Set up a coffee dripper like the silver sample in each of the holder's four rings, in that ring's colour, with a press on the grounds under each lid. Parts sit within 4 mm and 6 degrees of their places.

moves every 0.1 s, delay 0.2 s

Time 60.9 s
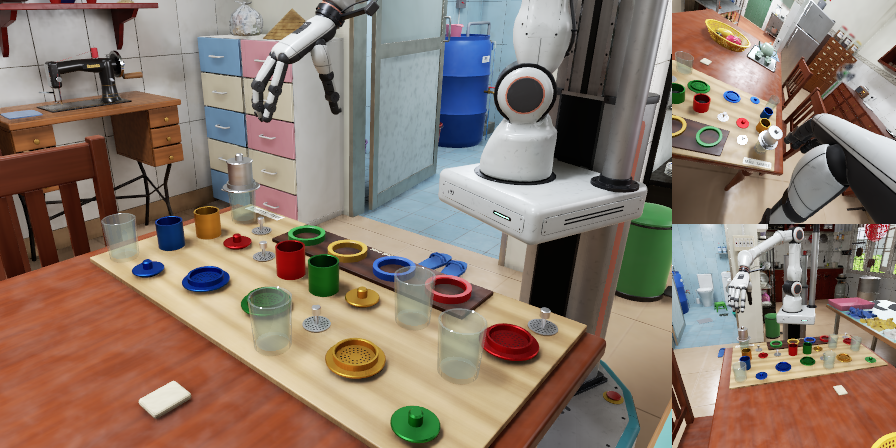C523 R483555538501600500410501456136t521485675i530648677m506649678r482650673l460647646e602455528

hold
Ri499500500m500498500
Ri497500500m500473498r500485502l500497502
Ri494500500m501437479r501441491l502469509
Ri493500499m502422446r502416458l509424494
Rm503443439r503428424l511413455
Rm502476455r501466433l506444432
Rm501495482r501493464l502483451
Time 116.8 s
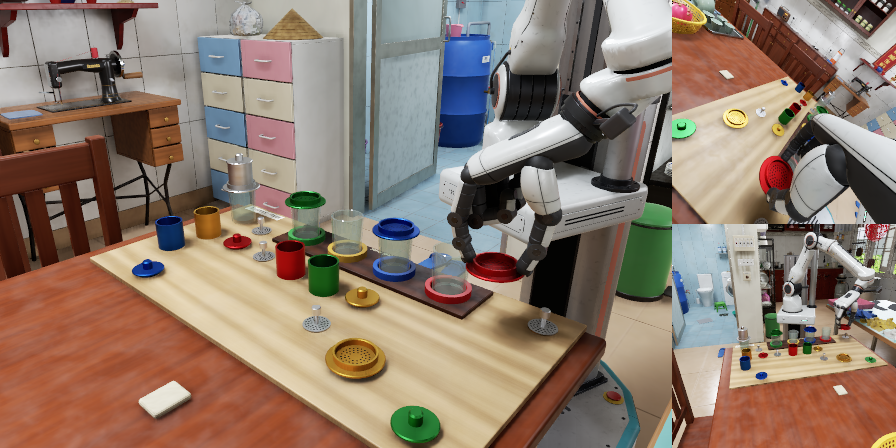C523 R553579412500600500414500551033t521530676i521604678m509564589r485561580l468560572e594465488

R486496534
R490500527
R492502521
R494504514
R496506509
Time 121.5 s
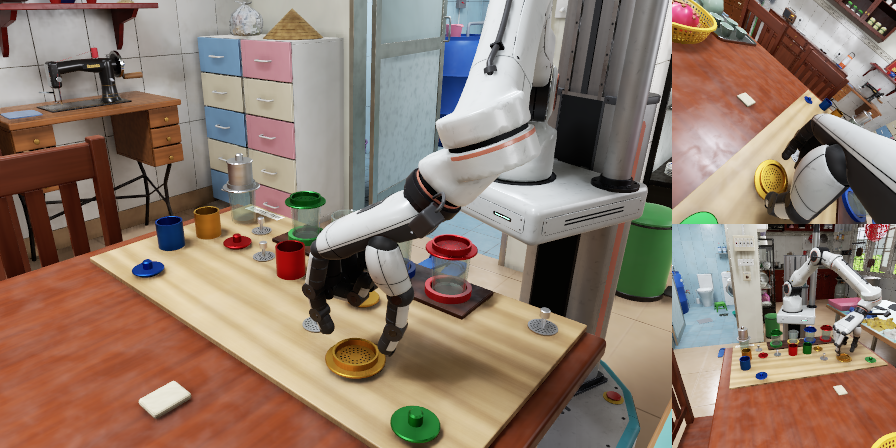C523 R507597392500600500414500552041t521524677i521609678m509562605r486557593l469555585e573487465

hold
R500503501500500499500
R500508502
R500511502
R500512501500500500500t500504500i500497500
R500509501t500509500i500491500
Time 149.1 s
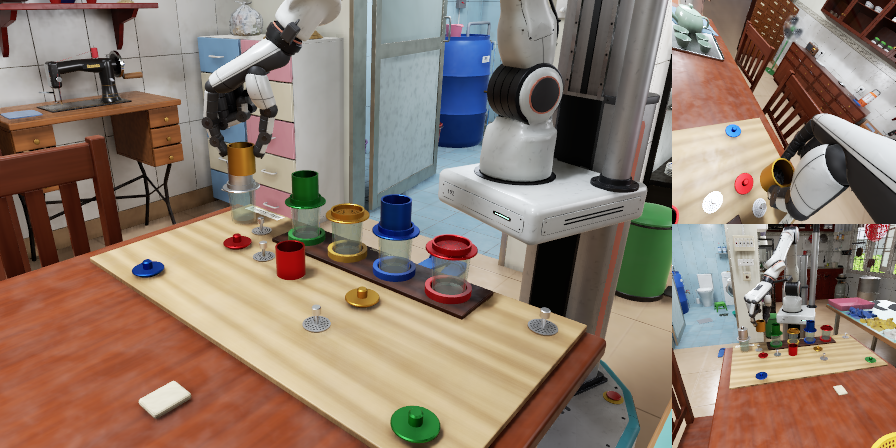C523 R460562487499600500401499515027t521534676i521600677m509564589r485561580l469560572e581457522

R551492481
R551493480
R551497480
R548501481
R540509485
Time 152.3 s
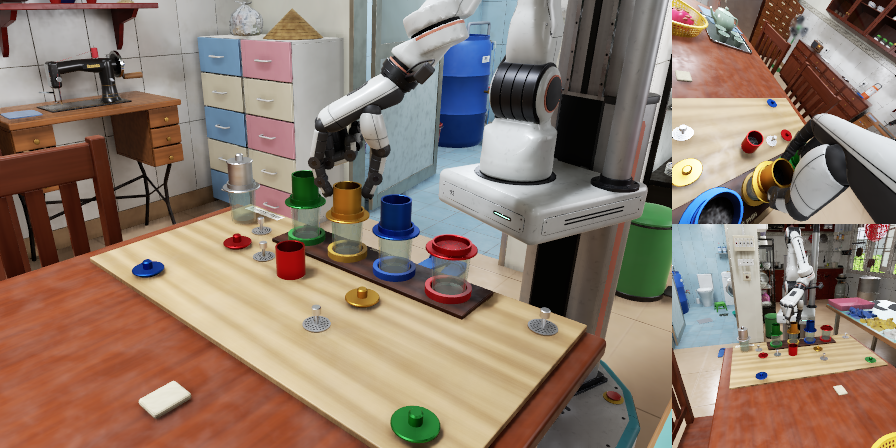C523 R506576469500600500401500515030t521532676i521602678m509565589r485561580l469560572e600455531

Rm500499508r500500505l500500504
R500498501i500501500m500499508r501498505l500498505
R500493501t500499500i500501500m500500508r501497509l501497508
R500486501t500498500i500502500m500499508r500498507
R498480499m500499507r499501505l501500504
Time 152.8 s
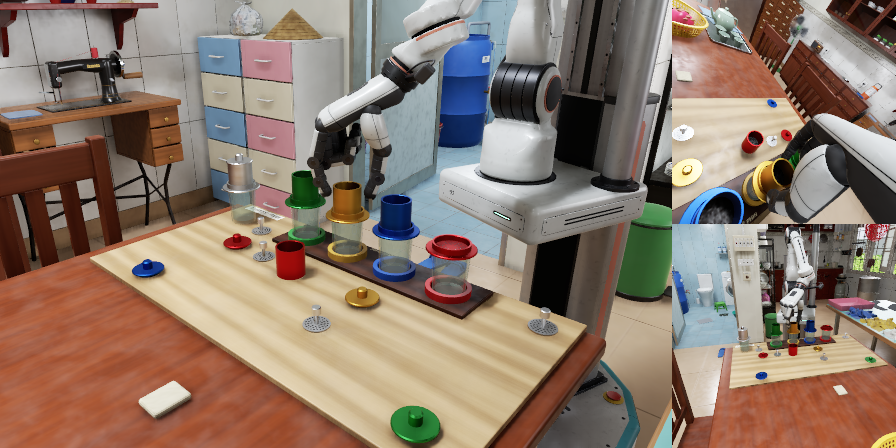C523 R506575469500600500401500515035t521528676i521605678m509563597r486559585l468558577e600455531

R493479496m500499505r500500503l501500502
R483486490l501500502
R472494483m500500501r500499502
R465503479m500500501r500499502l500499502
R464509478
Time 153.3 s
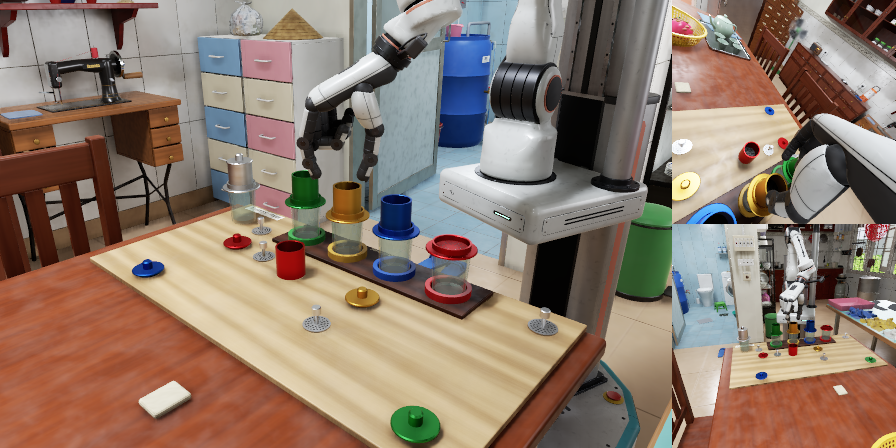C523 R501567465500600500401500515037t521526676i521607678m509562605r486558592l470556583e601455532

R468518480
R475526485
R483530490
R490528495
R495524498
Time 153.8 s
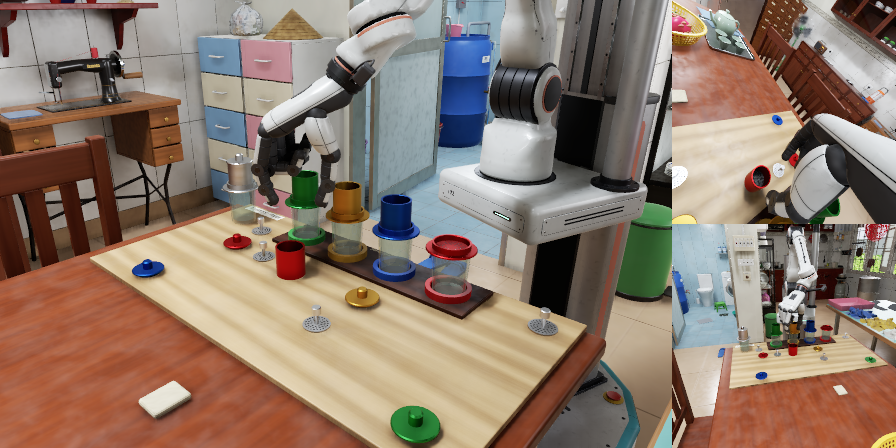C523 R484576455501600501401501514037t521526676i521607678m509562605r486557594l469555585e584457516

R498520499
R500515500
R501510501
R501506501
R501504501
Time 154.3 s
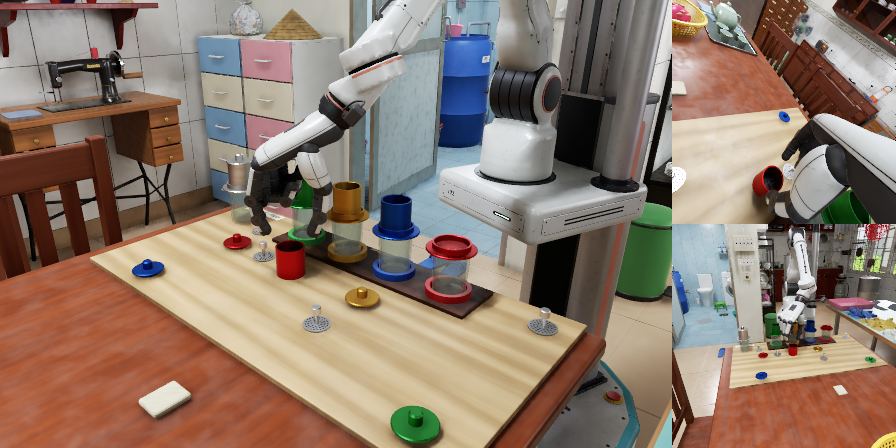C523 R481588454500600500401500515037t521526676i521607678m509562605r486557594l469555585e576460509

hold
hold
R500499501
hold
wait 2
R500503501
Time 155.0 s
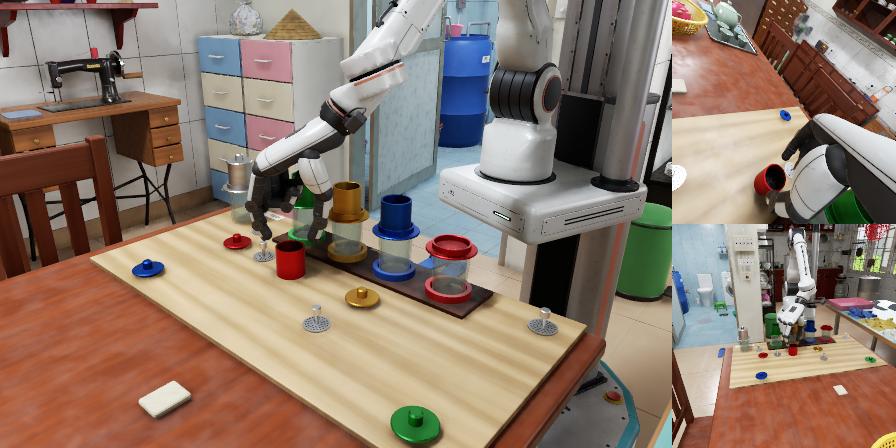C523 R481590454500600500401500514037t521526676i521607678m509562605r486557594l469555585e575460508

R500508501501500499500t500503500i500498500
R500516501t500509500i500492500
R500519500t500512500i500489500
R501515501t500511500i500489500
R501506501t500501500i500499500r500500499l501500499
Rt501505498i501494498m500500497r500501497l501501497
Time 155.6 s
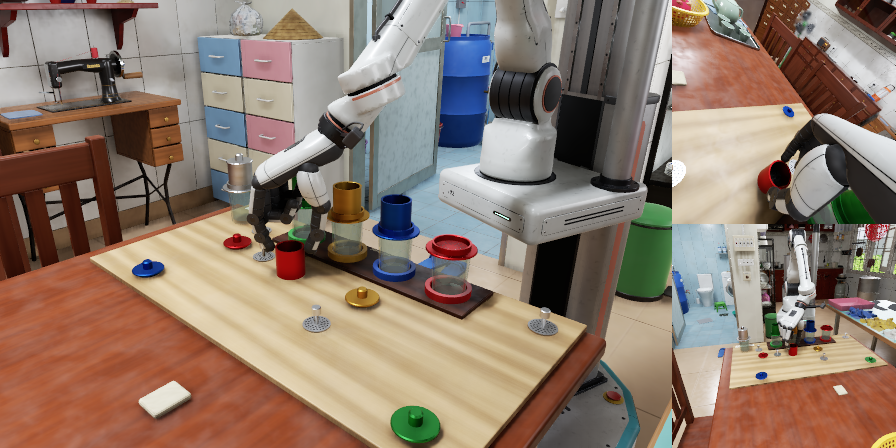C523 R481596454501600501401501515027t521533676i521601678m509562605r486557594l469555585e572462505

Rt502510497i502490497m500499495r500500496l501501496
Rt501510498r500500496l501501496
Rt501511498i501489498m500500495r500500496l501501496
R500498501m500500495r500500496
R500494501r500501496l500501497
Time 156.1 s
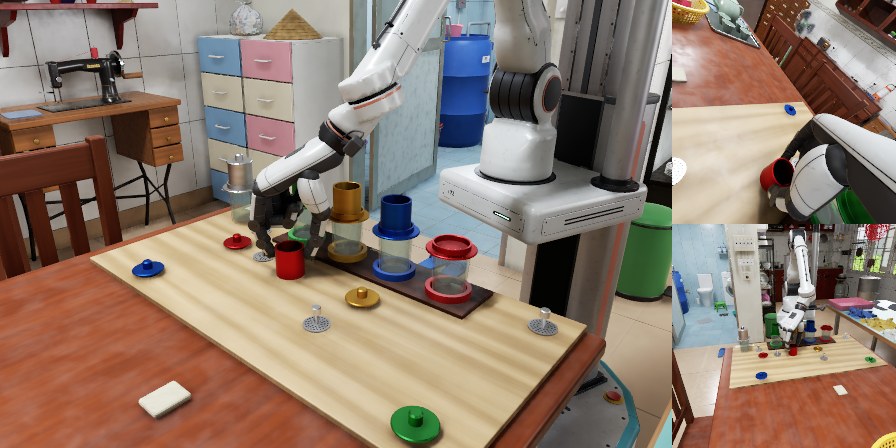C523 R481598454501600501401501515025t522534676i522600677m509561601r486557590l470556581e571463504

R501487501i501489498m500500496r500501496l500501497
R501477501m500500496r499501496l500501497
R502468500
R505458499m500501496r499501496l500501497
R509452499
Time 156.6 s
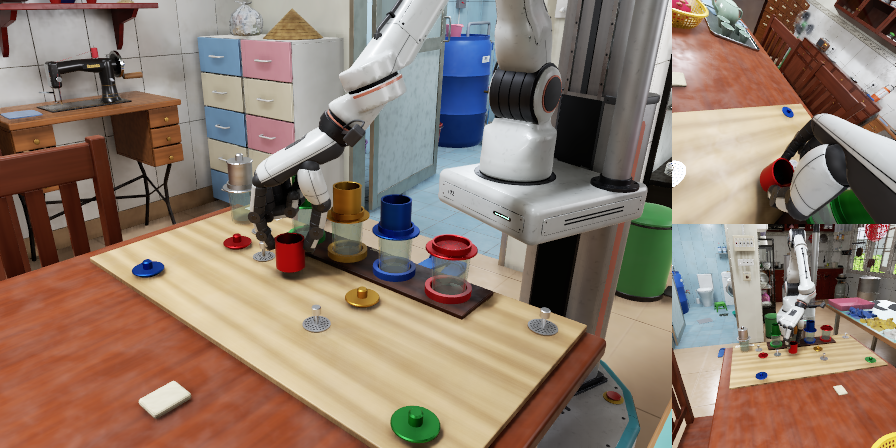C523 R482593454501600501401501515025t522534676i521600677m509561594r486558584l470558576e574461507

R513451498
R517454496m500502498r500502499l500501499
R523463493
R528471492
R532481491
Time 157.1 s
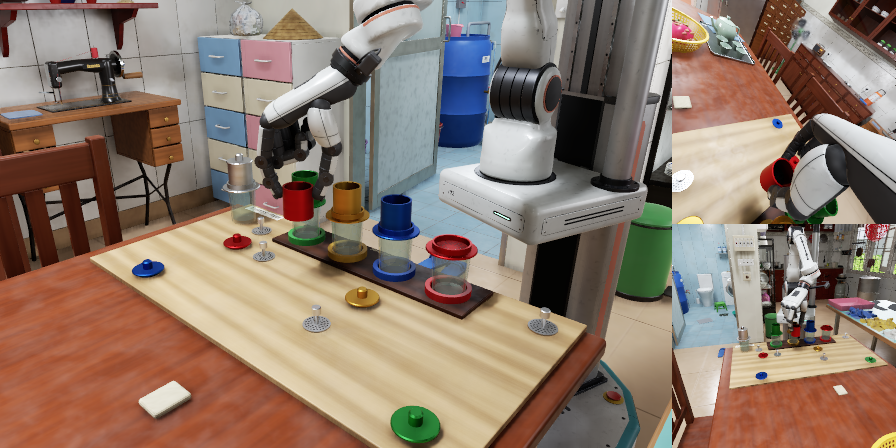C523 R487568452500600501401500515026t522534676i521600677m509563590r486559580l469559573e586456517

R536488489500499499500
R543494487
R548498486500500499500
R551500485
R550501485
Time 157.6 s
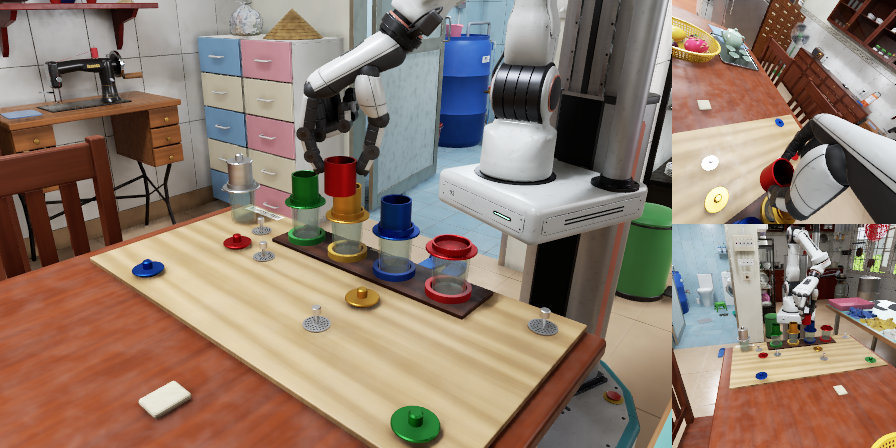C523 R505558446499600501401499514026t522534676i521600677m509564589r486560580l469560573e595455524

R550503485
R548506485
R542510487
R534514490
R523518494499500498500
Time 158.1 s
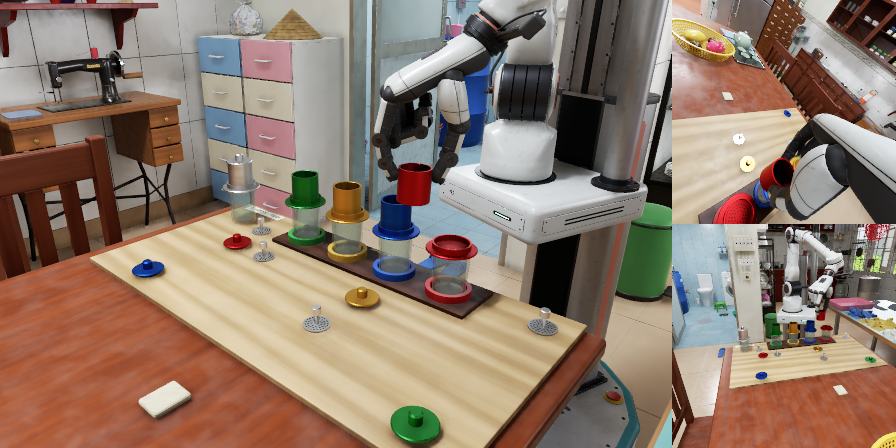C523 R532559437498600501401498514026t522534676i521600677m509564589r486560580l469560573e598455527

R514519496
R507516498
R503512500
R501508501
R500504501
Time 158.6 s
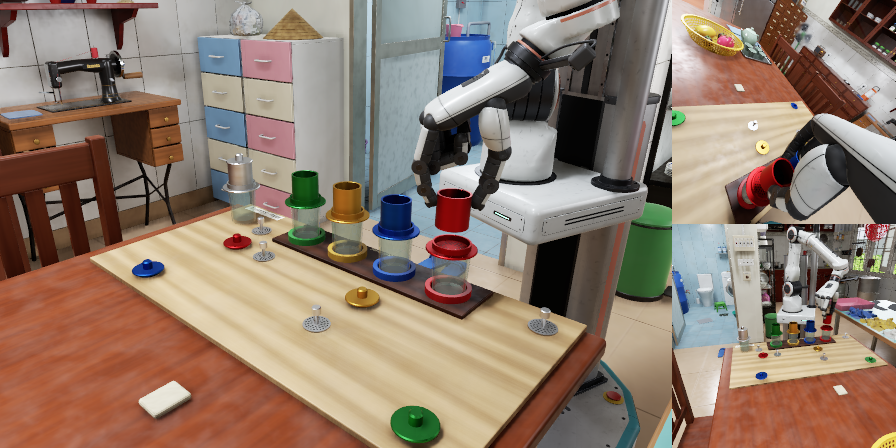C523 R544568433499600500401499515026t522534676i521600677m509564589r486560580l469560573e597455523

R500502501
hold
hold
Rt500511498r500501499
hold
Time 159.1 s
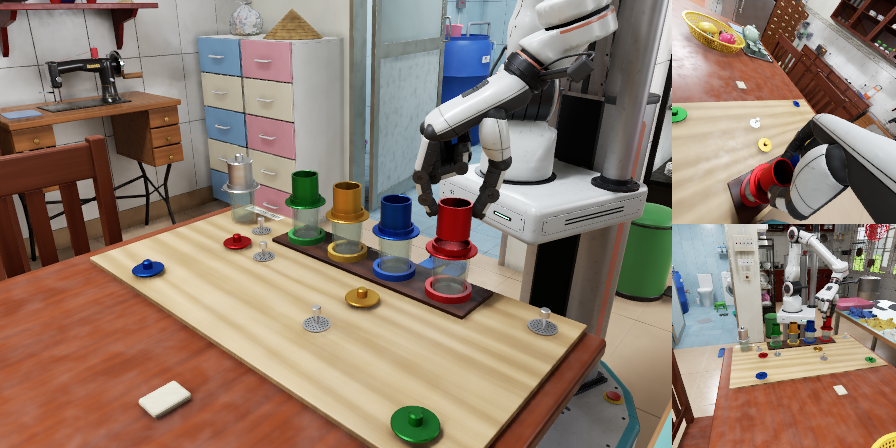C523 R544571433500600500401500515026t522534676i521600677m509564589r486560580l469560573e597455521

hold
R499501501501500500500
R499504501502500500500t500508499i501492499
R500509501t500503500i500497500
R500511501t500499500i500501500
R500509501t500499500i500501500
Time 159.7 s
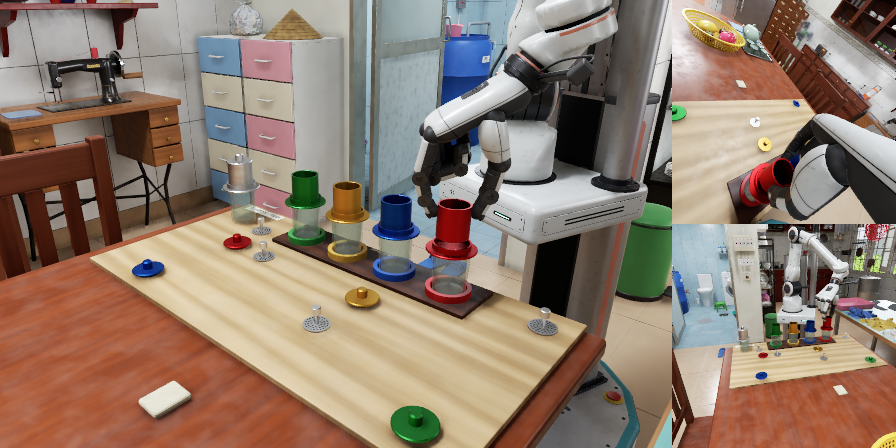C523 R544572433500600502401500515026t521534676i521600678m509564589r486561579l469560572e597455520

R500504501t500498500i500502500
R500501501t500498500i500502500
Rt500496500i500504500
Rt500496500i500503500m500499503r500499502l500499502
Rm500499508l500500504
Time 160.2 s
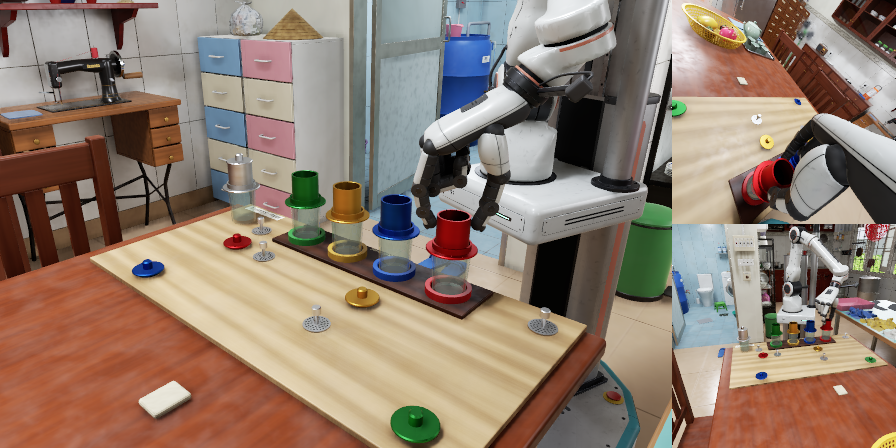C523 R544576433500600502401500515030t521532676i521602678m509564589r486561579l469560572e596455518

R500498501t501498500m500499508r500497509l500498505
R500492501m500500509r500498506l501497508
R500484501i500501500m500499508l501498505
R500475502t500499500m500499507r500500503
R500471501l501500502
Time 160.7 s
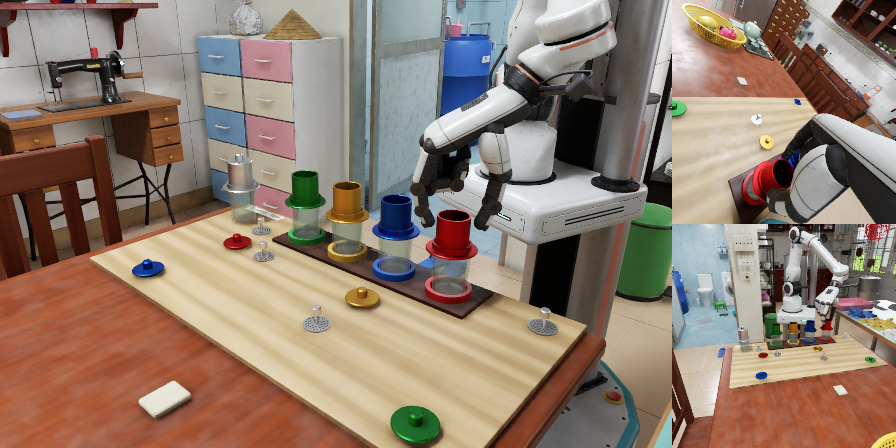C523 R544575433500600502401500514035t521528676i521605678m509563598r486558587l469558578e596455518

R499478501m500500502r500500503
R499490501r500500503l500500502
R500497501r500500503l500499502
Rr500500503
Rr500499502l501499501
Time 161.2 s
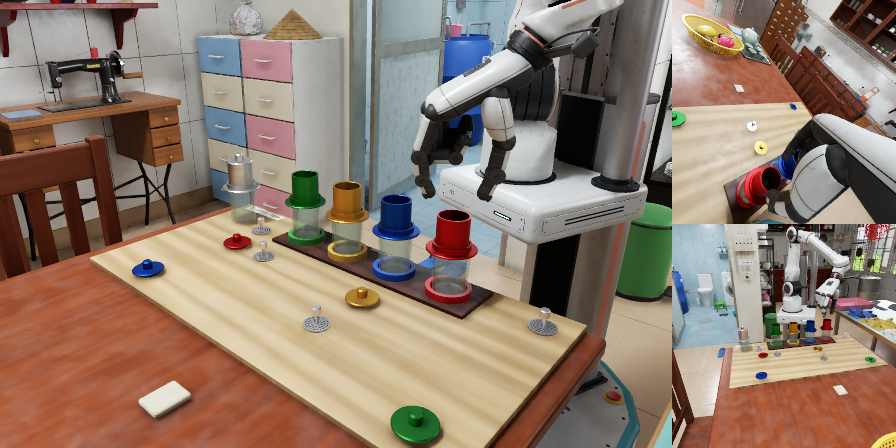C523 R544564433500600502401500514036t521527676i521606678m509562605r486558591l469557583e597455524

hold
hold
Rt500495501i500506501
Rt500483502i500520502
Rt500470501i500528501
Rt500466499i500534497
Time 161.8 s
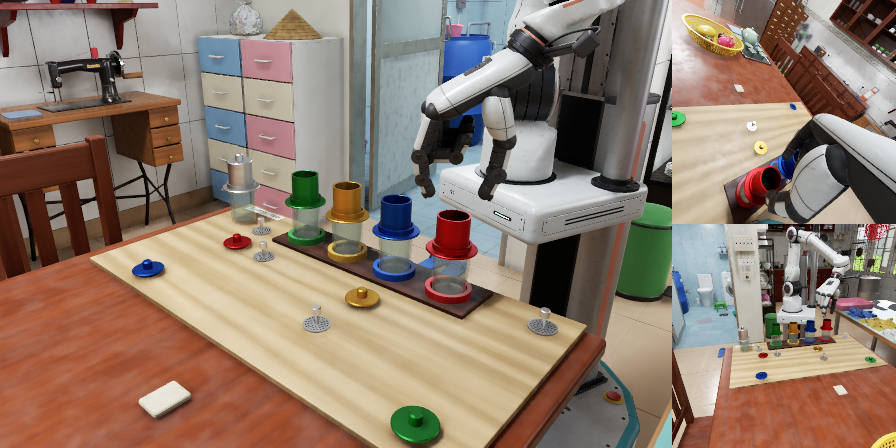C523 R544564433500600502401500514040t521525677i521610679m509562605r486557594l470556584e597455524

Rt501475497i501523496
Rt500485497
hold
Ri500501500
hold
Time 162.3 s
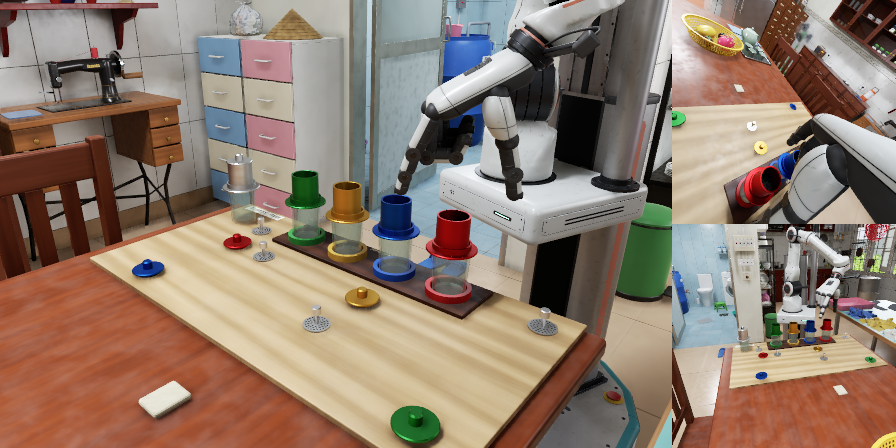C523 R544564433500600502401500514098t521485675i522648676m509562605r486557594l470556584e597455524

hold
hold
R499491501t500508502i500497501
R498482502500499500500t500514502i499492502
R495472505501497500500t500516501i499489501
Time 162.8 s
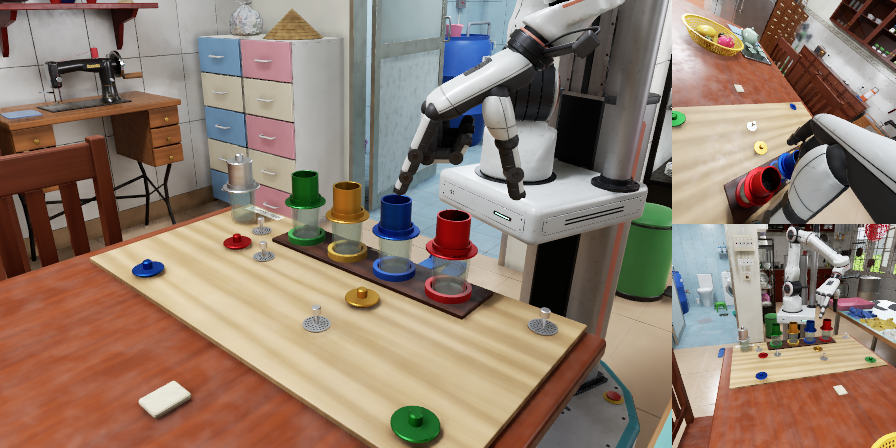C523 R544563433500600502401500514100t521484675i522648676m509562605r486557594l470556584e597455524

R492468508502495500500t500512500i500489501
R485470513502492500500t500510500i500489500
R478477518502489500500t500511500i500488500
R473488522502487500500t500513500i500489500
R471498523502486501500t500511500i500489500
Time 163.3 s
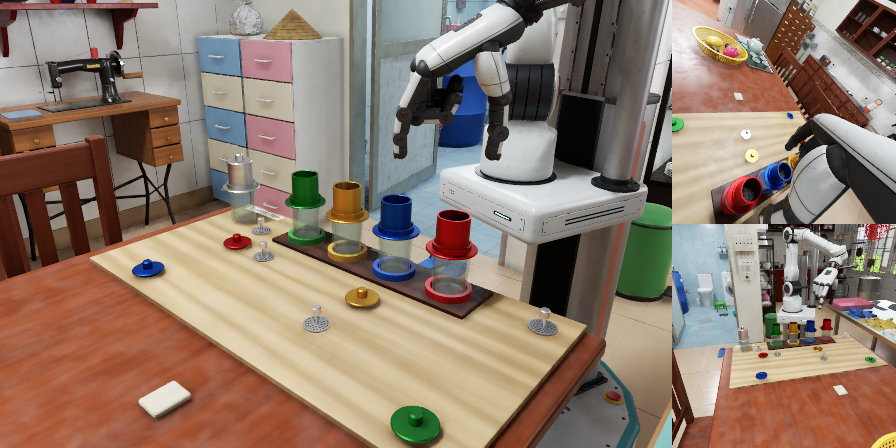C523 R539549437500600504400500504071t521504677i521632678m509562605r486557594l470556584e599455533

R471505523502487502500t500509500i500488500
R471509524502487502500t500508495i500489496
R471511523502487502500t500509489i500488489
R472511523502487503500t501509485i502488480
R471512524502486503500t500505490i502489483
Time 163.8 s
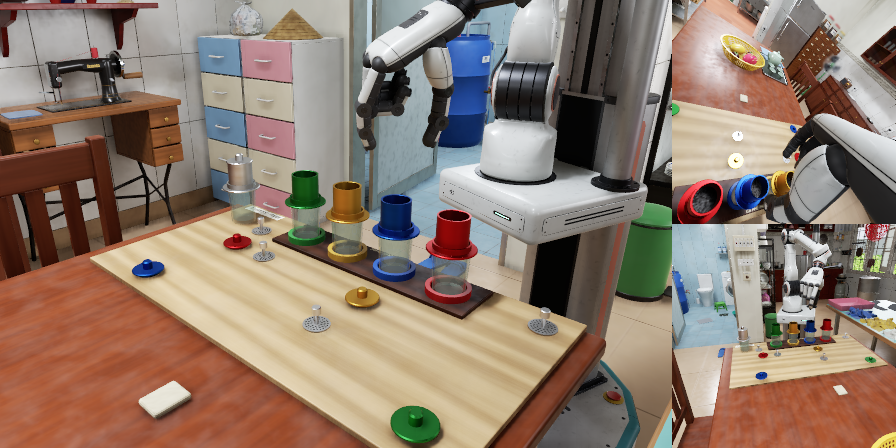C523 R524550450499600508402500478044t521521674i521612676m509562605r486557594l470556584e606456542

R471512524502486503500t501504490i502490490
R471512523502487502500t502508492i502490497
R473512523502487502500t502513493i501490499
R473512523502487503500t501510497i500495500
R474511522502488503500i500495500
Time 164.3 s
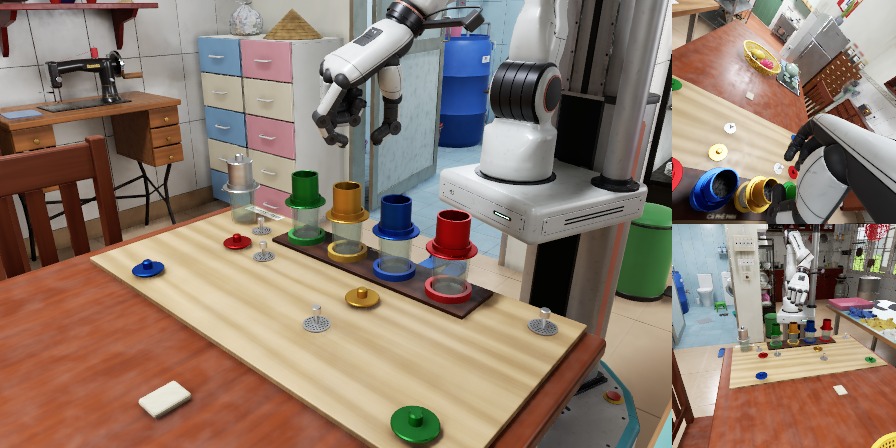C523 R509555461494599511411500455026t523531658i524596657m509562605r486557594l470556584e611456541

R476510520501489503500t500503500
R478509519501490503500t500501500
R479509518501490502500t500502500
R480508517501491502500t500503500
R480508517501491502500t500501499i500498499
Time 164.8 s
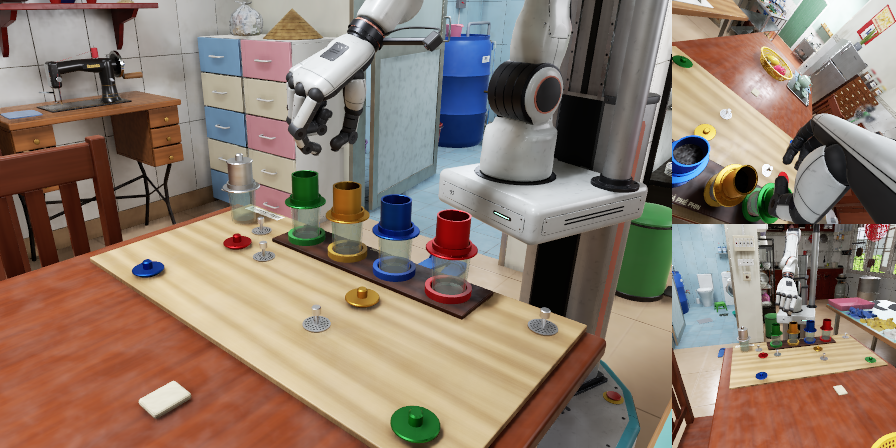C523 R494562473487598512425499434011t524542655i525588656m509562605r486557594l470556584e608455535

R480508517501490502500t501505498i501494498m500500498r500501498l500500498
R479509518501490503500t500501500i500499500m500500501r499500500l501500500
R478509519501490503500t501506498i501496498m500500498r500501498l500500498
R477510520501488502500t500500501i499503501m499500502r500500501l500500501
R474513521501487503500r500500501
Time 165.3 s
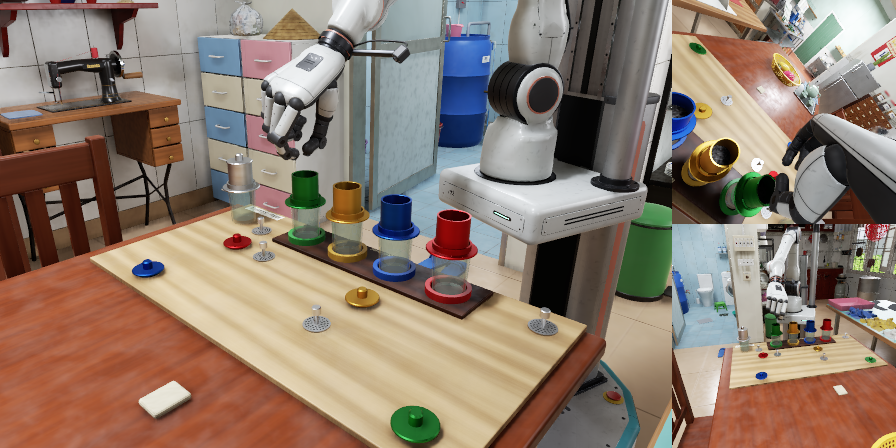C523 R483567482482598511438498421006t524546654i525585656m509562604r486557593l470556584e600455530

R473517522501486503500
R475520522502486503500
R478524520501486503500
R482528517501487503500
R485532513501488503500
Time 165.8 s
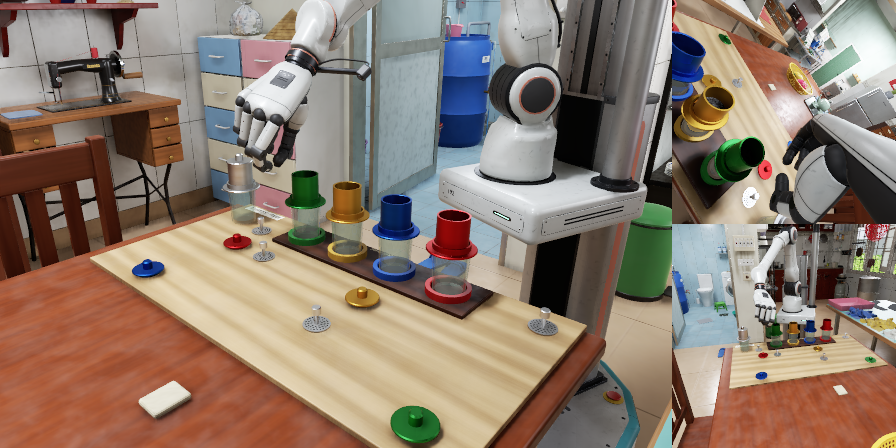C523 R469576493476597508460497408006t524547654i525587656m509562606r486557594l469556584e582456528

R489533509500490503500
R494529507500493502500i501500500
R497524504500496501500
R499519502500498501500
R500514501
